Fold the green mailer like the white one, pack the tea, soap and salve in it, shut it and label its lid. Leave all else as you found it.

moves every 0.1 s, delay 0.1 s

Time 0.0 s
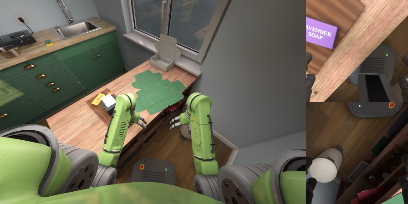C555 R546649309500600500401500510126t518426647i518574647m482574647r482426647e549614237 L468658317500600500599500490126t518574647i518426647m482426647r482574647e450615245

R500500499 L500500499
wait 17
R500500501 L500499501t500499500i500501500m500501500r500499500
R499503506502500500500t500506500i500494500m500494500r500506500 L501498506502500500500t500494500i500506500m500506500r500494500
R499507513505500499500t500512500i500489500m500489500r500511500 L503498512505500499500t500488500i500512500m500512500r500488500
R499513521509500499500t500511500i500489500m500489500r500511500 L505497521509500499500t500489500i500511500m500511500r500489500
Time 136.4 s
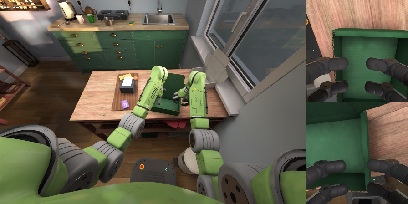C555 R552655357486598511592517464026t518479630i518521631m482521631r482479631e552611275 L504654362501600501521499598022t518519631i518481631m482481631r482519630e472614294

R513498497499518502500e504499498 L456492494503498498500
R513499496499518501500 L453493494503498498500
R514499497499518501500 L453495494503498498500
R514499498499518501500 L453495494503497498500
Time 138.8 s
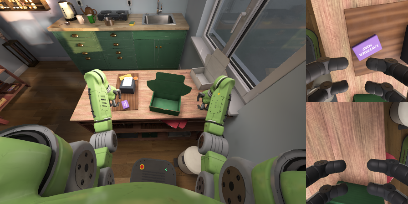C555 R586654353495598519488518402026t518479630i518521631m482521631r482479631e563616273 L436647356510598517509482598022t518519631i518481631m482481631r482519630e444619278

hold
hold
R500499497
hold
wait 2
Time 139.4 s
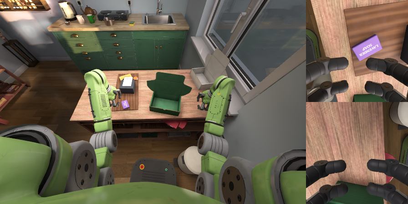C555 R586654353495598519488518402026t518479630i518521631m482521631r482479631e562616273 L436647356510598517509482598022t518519631i518481631m482481631r482519630e444619278

Lt500502502i500498502m500498502r500502502
Lt500513510i500487511m500487510r500513511
Lt500533517i500467517m500467517r500533517
Lt500543513i500458513m500458513r500542513
Lt500535505i500464505m500464505r500536505
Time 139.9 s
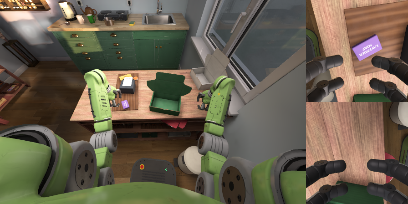C555 R586654353495598519489518402026t518479630i518521631m482521631r482479631e562616273 L436647356510598517509482598067t518542646i518459646m482458646r482541646e444619278

Lt500523498i500476499m500476498r500524499
Lt500512498i500487498m500488498r500513498
Li500494499m500494499r500506499
Lt500502500
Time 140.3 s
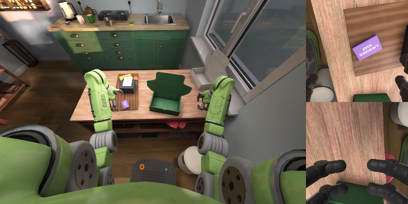C555 R586654353495598519489518402026t518479630i518521631m482521631r482479631e562616273 L436647356510598517509482598126t518574646i518427647m482427647r482573647e444619278

hold
Rt500498502i500502502m500502502r500498502
Rt500488510i500513511m500513511r500487511
Rt500472517i500532517m500532517r500468517
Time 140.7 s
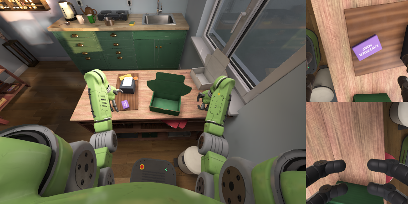C555 R586654353495598519489518402042t518471638i518529639m482529638r482471638e562616273 L436647356510598517509482598126t518574647i518426647m482426647r482574647e444619278

Rt500459513i500540513m500540513r500460513
Rt500463505i500534505m500534505r500465505
Rt500477500i500523499m500523499r500477499
Rt500489499i500512498r500488498
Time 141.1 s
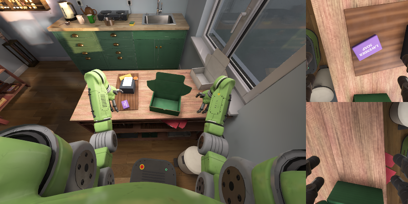C555 R586654353495598519489518402122t519430647i518568648m482568648r482431648e562616273 L436647356510598517509482598126t518574647i518426647m482426647r482574647e444619278

hold
hold
Rm500501500 B502502497
B510509490
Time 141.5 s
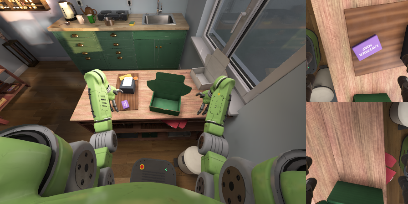C555 R586654353495598519489518402126t519426647i518573647m482574647r482427647e562616273 L436647356510598517509482598126t518574647i518426647m482426647r482574647e444619278

B520519479
B531529469
B538536461
B543540457
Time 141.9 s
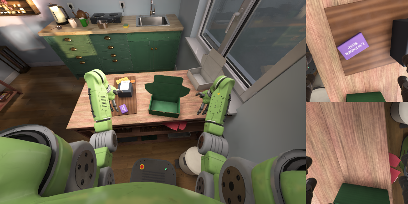C555 R585654354494598519489518402126t519426647i518573647m482574647r482427647e561616274 L435646357510598517509482598126t518574647i518426647m482426647r482574647e443619280

B545542454
B544540455
B540536459
B532529467
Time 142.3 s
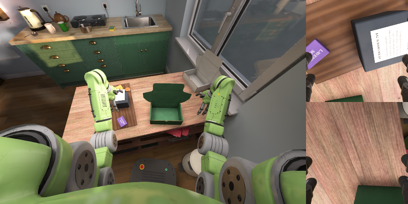C555 R587654353495598518489518402126t519426647i518573647m482574647r482427647e563616272 L436647356511598516509483598126t518574647i518426647m482426647r482574647e445619277

B523521476
B512512487
hold
hold
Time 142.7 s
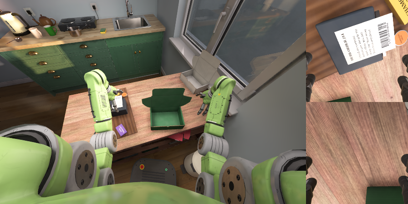C555 R587654352495598519488518402126t519426647i518573647m482574647r482427647e563616271 L436647355511598517509482598126t518574647i518426647m482426647r482574647e445619276

hold
hold
hold
hold
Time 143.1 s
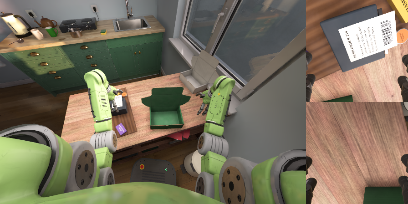C555 R586654353495598519489518402126t519426647i518573647m482574647r482427647e562616273 L436647356510598517509482598126t518574647i518426647m482426647r482574647e444619278

hold
hold
hold
hold
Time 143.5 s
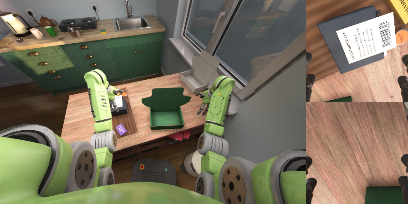C555 R586654353495598519489518402126t519426647i518573647m482574647r482427647e562616273 L436647356510598517509482598126t518574647i518426647m482426647r482574647e444619278

Rt500506500i500494500m500494500r500506500 L505500498500498500500
Rt500511500i500489500m500489500r500511500 L510502497500496499500
Rt500511500i500489500m500489500r500512500 L516503494500492499500e506504492
Rt500509500i500489500m500489500r500511500 L520504492501487498500e508506488
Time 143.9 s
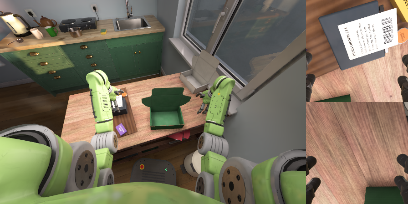C555 R586654353495598519489518402108t519438647i518562647m482562647r482439647e562616272 L441648354510598518500482598126t518574647i518426647m482426647r482574647e446621276

Rt500506500i500489500m500489500r500511500 L523506491501483498500
Rt500505500i500489500m500489500r500511500 L523507491500482498500
Rt500505500i500489500m500489500r500511500 L522506492500482497500
Rt500507500i500489500m500489500r500511500 L521507493501481497500
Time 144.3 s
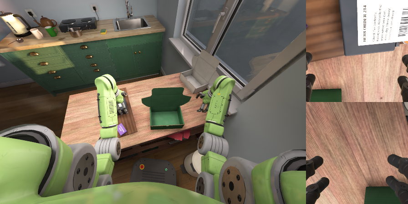C555 R586654353495598519489518402090t519444647i518550647m482550647r482450647e562616273 L449650352508597521477482595126t518574647i518426647m482426647r482574647e449625271

Rt500508500i500489500m500489500r500512500 L521507493501481498500
Rt500509500i500489500m500489500r500512500 L521506493500482498500
Rt500509500i500488500m500489500r500512500 L516505495500482497500
Rt500509500i500488500m500488500r500512500 L508504500501481497500
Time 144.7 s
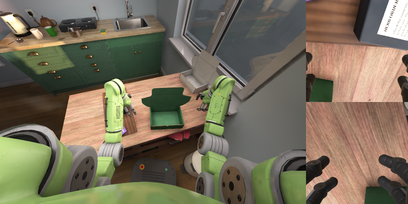C555 R586654353495598519489518402066t519455647i518537647m482537647r482464647e562616273 L458653350505597523451482585126t518574647i518426647m482426647r482574647e451629267

Rt500508500i500488500m500488500r500512500 L498503506501481497500
Rt500510500i500487500m500487500r500513500 L489501511501481497500
Rt500512500i500494500m500492500r500506500 L484500513500481497500
Rt500513500i500494500m500494500r500506500 L482500514500482498500
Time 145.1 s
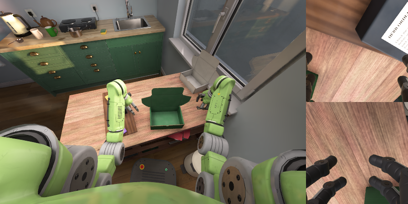C555 R586654353495598519489518402039t519468647i518523647m482523647r482478647e562616273 L455654354502597525428484567126t518574647i518426647m482426647r482574647e451631271

Rt500513500m500496500 L482499515501482498500
Rt500504498i500492498m500492498r500508498 L482499515501481498500
Rt500503500i500498500m500498500r500501500 L482499515501481498500
Rt500503500r500499500 L482499514501481498500
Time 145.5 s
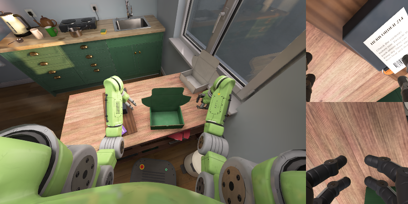C555 R586654353495598519489518402024t519478647i518518646m482518646r482483646e562616273 L446654362498597526410486542126t518574647i518426647m482426647r482574647e450630277

L482499514501481498500
Ri500501500m500501500 L481499515501482498500
L481499515501482498500
L482499515501481498500
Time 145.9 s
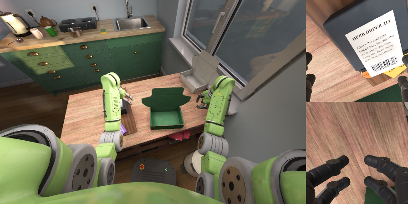C555 R586654353495598519489518402022t519481647i518519647m482519647r482481647e562616273 L439654368494596526402489519126t518574647i518426647m482426647r482574647e448629283

L482499515501481498500
L483499515501481498500
L483499514501481498500
L482499514501481498500
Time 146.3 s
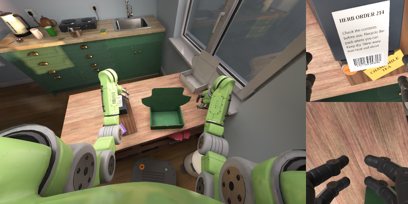C555 R586654353495598519489518402022t519481647i518519647m482519647r482481647e562616272 L430654375490597524401493487126t518574647i518426647m482426647r482574647e446627290

L482499515502482498500
L482498515502482498500
L481499515501481498500
L482499515501481498500
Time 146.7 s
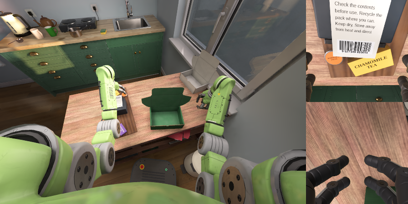C555 R586654353495598519489518402022t519481647i518519647m482519647r482481647e562616272 L423654381487597522407496463126t518574647i518426647m482426647r482574647e443624297

L482499515501482498500
L482499515501482498500
L481500515501484498500
L481501515501487499500
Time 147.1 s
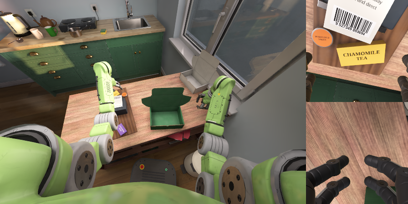C555 R586654353495598519489518402022t519481647i518519647m482519647r482481647e562616272 L416654388485597519420499440126t518574647i518426647m482426647r482574647e439619305

L484501513501492499500
L488501510501496500500
L494501505
hold
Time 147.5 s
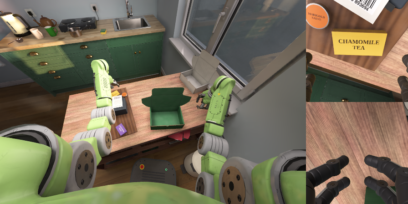C555 R586654353495598519489518402022t519481647i518519647m482519647r482481647e563616272 L410655393484597518425500434126t518574647i518426647m482426647r482574647e437615309

L500499498
hold
hold
hold
L500505499t500499500i500501500m500501500r500499500
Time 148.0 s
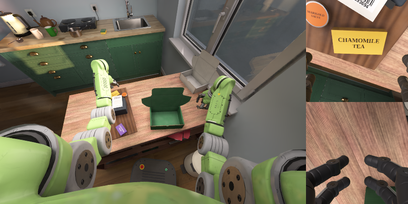C555 R586654353495598519489518402022t519481647i518519647m482519647r482481647e562616272 L410655393484597518425500434126t518574647i518426647m482426647r482574647e437615309

L500512498
L501522497500500499500
L500528497
L500531497500501500500
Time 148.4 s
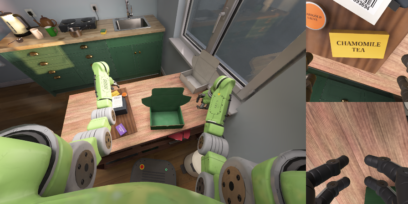C555 R586654353495598519489518402022t519481647i518519647m482519647r482481647e562616272 L410662393484597518425500434126t518573647i518427647m482427647r482573647e437618307

L500528497
L500523498
L500518498
L500511499
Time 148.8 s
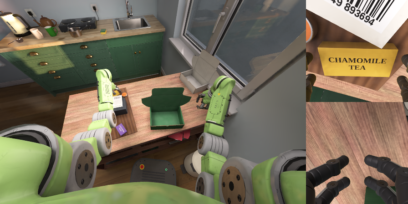C555 R586654353495598519489518402022t519481647i518519647m482519647r482481647e562616272 L410674392484597518424500435126t518573647i518427647m482427647r482573647e437621305

L500507499
hold
hold
hold
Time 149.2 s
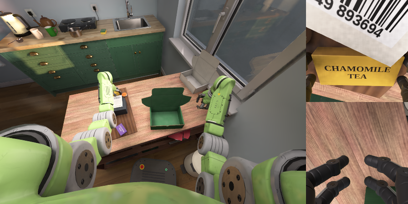C555 R586654353495598519489518402022t519481647i518519647m482519647r482481647e562616272 L410677392484597518424500435126t518573647i518427647m482427647r482573647e437621305

Lt500494500i500506500m500505500r500494500
Lt500489500i500511500m500511500r500489500
Lt500496501i500503501m500504501r500496501
Lt500494502i500509503m500510503r500491503
Lt500489503i500519504m500518504r500482504
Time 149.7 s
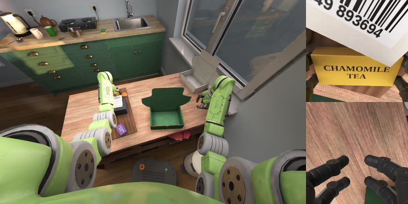C555 R586654353495598519489518402022t519481647i518519647m482519647r482481647e562616272 L410676392484597518424500435115t518566648i518434648m482434648r482565648e437621305

Lt500486502i500523503m500522503r500478503
hold
hold
L500497499
L500492498
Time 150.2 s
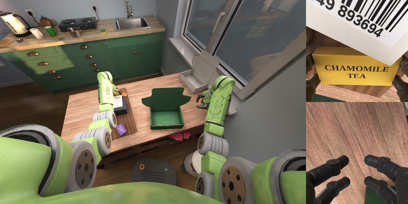C555 R586654353495598519489518402022t519481647i518519647m482519647r482481647e562616272 L410676392484597518424500435110t518564648i518437648m482437648r482563648e437621305

L500484499
L500477499
L500476499
L501480499
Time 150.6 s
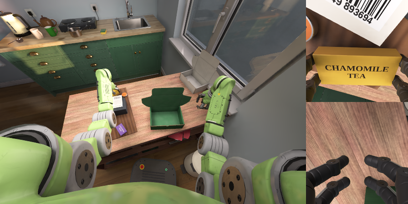C555 R586654353495598519489518402022t519481647i518519647m482519647r482481647e562616272 L410668392484597518424500435110t518563648i518437648m482437648r482563648e437620306

L500483499
L500483499
L501477498
L503467496500501500500
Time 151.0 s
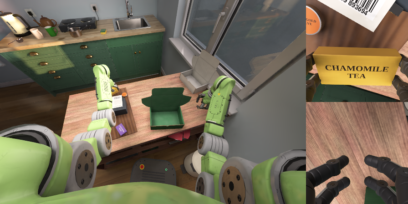C555 R586654353495598519489518402022t519481647i518519647m482519647r482481647e562616272 L410659391484597518424500435109t518563648i518437648m482437648r482562648e437618307

L508467488500502500500
L516475478500503499500
L523486469500505500500
L529495462499507500500
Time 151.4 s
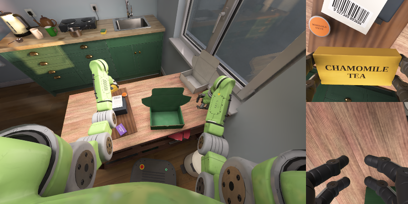C555 R586654353495598519489518402022t519481647i518519647m482519647r482481647e562616272 L416650384485597520421501438109t518563648i518438648m482437648r482562648e440620302

L532501457499507500500
L532503457499507500500
L532503457499507500500
L532503457499507500500
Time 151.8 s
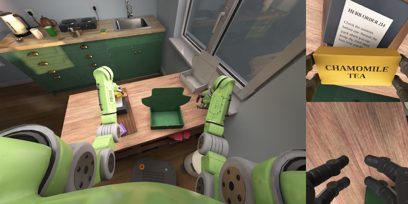C555 R586654353495598519489518402022t519481647i518519647m482519647r482481647e562616272 L431650364487597522415500448109t518563648i518438648m482437648r482562648e446628286

L532504456499507499500
L532504456499507499500
L532503457499507500500
L533503457499508500500
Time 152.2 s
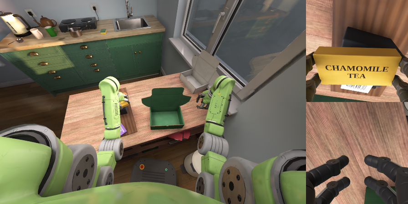C555 R586654353495598519489518402022t519481647i518519647m482519647r482481647e562616273 L443651348489597523410500456109t518563648i518438648m482437648r482562648e450632269

L534503462499508500500
L537503469499507500500
L542502481499507499500
L546501494499507499500
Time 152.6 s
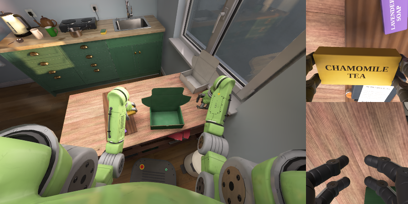C555 R586654353495598519489518402022t519481647i518519647m482519647r482481647e562616273 L459652336492597524406500466109t518563648i518438648m482437648r482562648e452633257

L549501503499507500500
L552501507499508499500
L552500508500508499500
L552499508500507499500
